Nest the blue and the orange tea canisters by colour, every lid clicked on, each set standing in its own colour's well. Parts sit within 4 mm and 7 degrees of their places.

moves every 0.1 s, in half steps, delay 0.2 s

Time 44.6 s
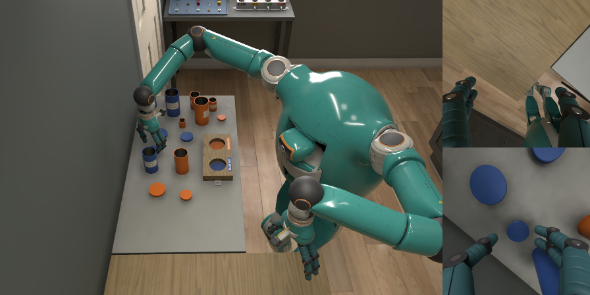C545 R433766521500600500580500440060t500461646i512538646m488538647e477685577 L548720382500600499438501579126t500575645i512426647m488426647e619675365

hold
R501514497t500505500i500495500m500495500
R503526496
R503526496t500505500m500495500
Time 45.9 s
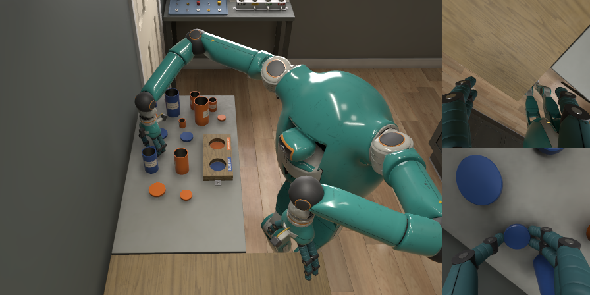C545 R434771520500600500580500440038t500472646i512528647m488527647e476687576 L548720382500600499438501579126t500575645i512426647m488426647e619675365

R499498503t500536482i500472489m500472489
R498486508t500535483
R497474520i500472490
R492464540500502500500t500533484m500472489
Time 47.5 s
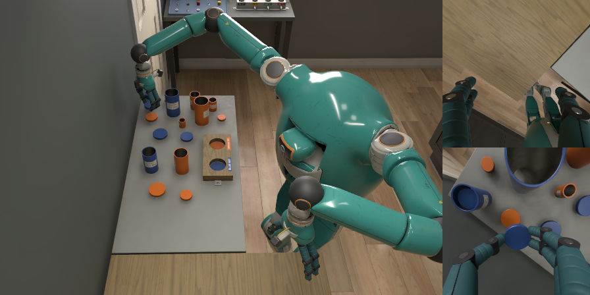C545 R425751567500600500573500432034t500475644i512527646m488526646e492674593 L548720382500600500438500579126t500575645i512426647m488426647e619675365

R488494566500504500500
R491500546
R493504529502502499500
R497506515
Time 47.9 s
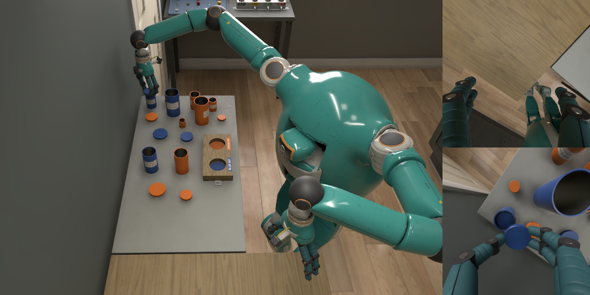C545 R422748585500600500570500428034t500475644i512527646m488526646e494673595 L548720382500600499438501579126t500575645i512426647m488426647e619675365

R499506507
hold
hold
hold
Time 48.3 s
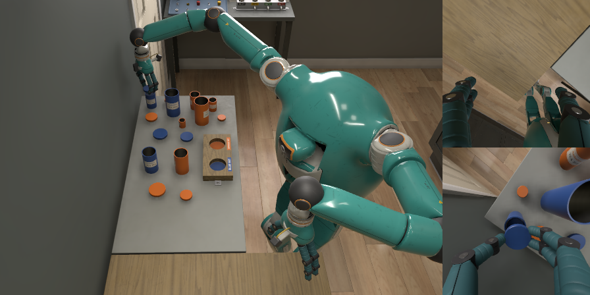C545 R421749589501600501569500428034t500475644i512527646m488526646e493674594 L548720382500600499438501579126t500575645i512426647m488426647e619675365

R501506506
R505514513
R504516512498500501500
R501516506
R499516503
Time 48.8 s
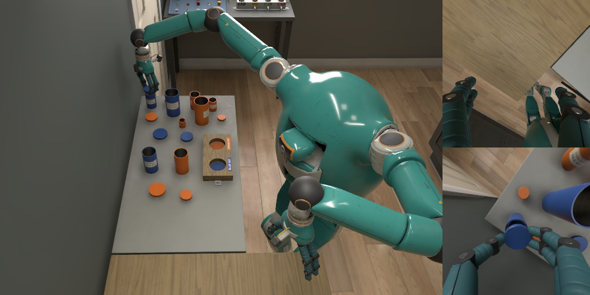C545 R421751591501600501569500428034t500475644i512527646m488526646e493674594 L548720382500600499438501579126t500575645i512426647m488426647e619675365

R500518500
R500518500
R500518500
R502524499
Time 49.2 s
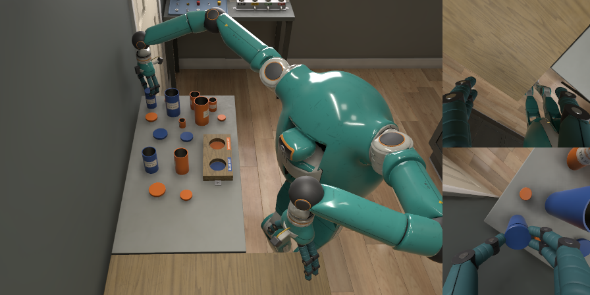C545 R421755591500600500569500428034t500475644i512527646m488526646e493675594 L548720382500600499438501579126t500575645i512426647m488426647e619675365

R502530499
R500530500
hold
hold
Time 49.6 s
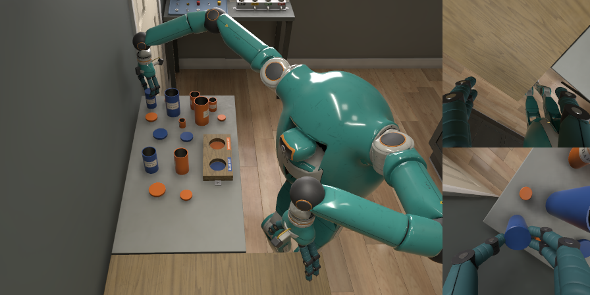C545 R421755591499600500569500427033t500475644i512526646m488526646e492675594 L549720381500600500438500579126t500575645i512426647m488426647e619675365

hold
R500512500t500531486i500475492m500475492
R501494497t500526490i500479494m500479494
R502474483t500523492i500482495m500482495
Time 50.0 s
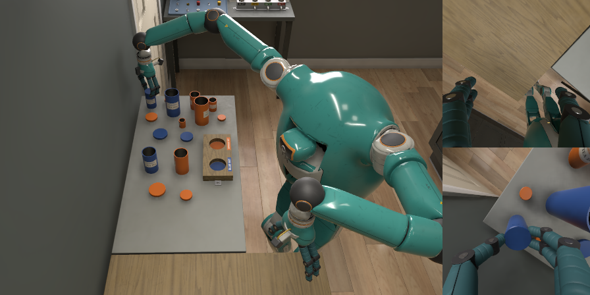C545 R421755591500600500569500427033t500475644i512526646m488526646e492675594 L549720381500600500438500579126t500575645i512426647m488426647e619676365

R504452461t500520493i500484495m500483495
R509442436t500518494i500485496m500485496
R512448416t500517494i500486496m500486496
R512454405t500517495i500487497m500487497
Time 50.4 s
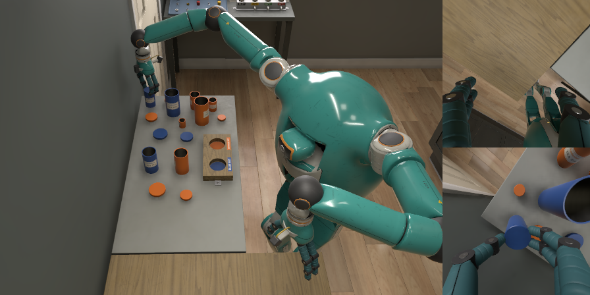C545 R422748586500600500569500428034t500475645i512527646m488526646e494673595 L548720382500600499438501579126t500575645i512426647m488426647e619676365

R511460401t500516495i500488497
R512466400500500500500t500515495m500488497
R512470400
R511472399e471506472
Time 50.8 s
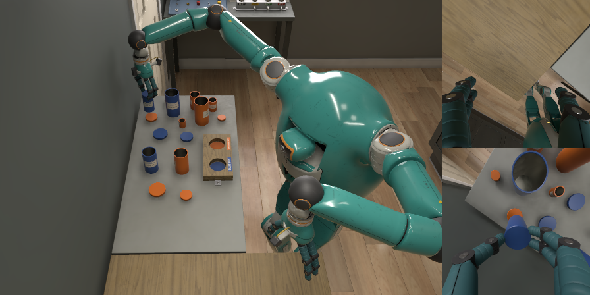C545 R425739565500600500569500428035t500474645i512527646m488526646e494672594 L548720382500600499438501579126t500575645i512426647m488426647e619675365

R511474399e469504467
R511474399500500500500
R513478398t500514496i500489497
R513480398
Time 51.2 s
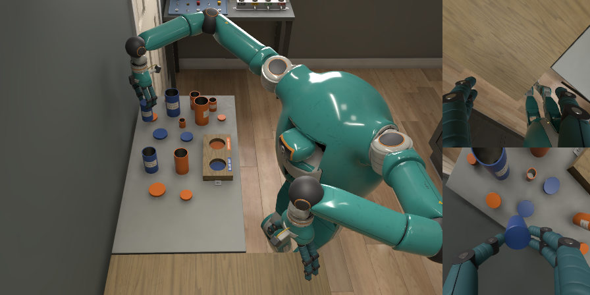C545 R427732543500600500569500428035t500474645i512527646m488526646e488673589 L548720382500600499438501579126t500575645i512426647m488426647e619676365

R513482398m500489497
R512486396
R511488399
R511490410
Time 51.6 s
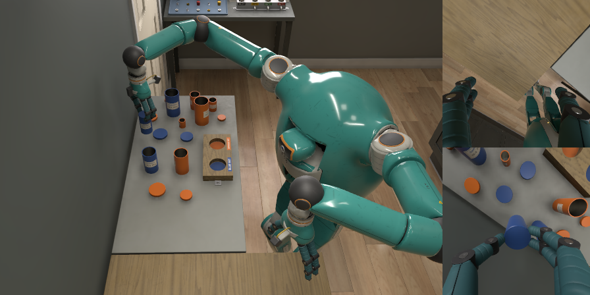C545 R430728520500600500569500428035t500474645i512527646m488526646e480675578 L548720382500600499438501579126t500575645i512426647m488426647e619676365

R510496426
R507500446
R504504466
R502506483
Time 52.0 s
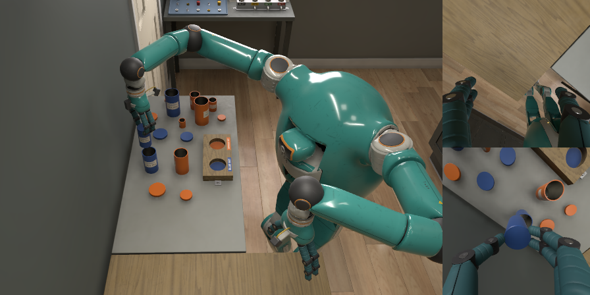C545 R433727501500600500569500428035t500474645i512527646m488526646e473677565 L548720382500600499438501579126t500575645i512426647m488426647e619676365

R501506493
hold
hold
hold
